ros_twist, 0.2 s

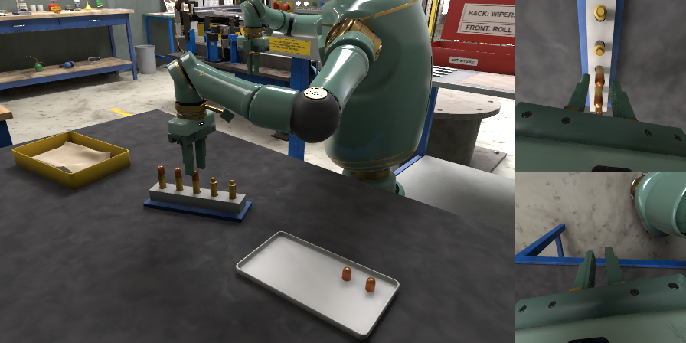R 420 -238 194, 1 0 -100, -94 35 -1, 16. L 457 412 108, 1 1 -100, 34 94 1, 32. Base. Camera 204 1190 486, 13 -89 -44, -99 -14 0

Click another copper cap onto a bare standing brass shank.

right_twist: {linear: {x: 0.000, y: 0.000, z: 0.000}, angular: {x: 0.00, y: 0.00, z: 0.00}}
right_gripper: {position: 0.016}
left_twist: {linear: {x: -0.097, y: 0.063, z: 0.086}, angular: {x: 0.00, y: 0.00, z: 0.00}}
left_gripper: {position: 0.032}
cmd_vel: {linear: {x: 0.000, y: 0.000}, angular: {z: 0.00}}
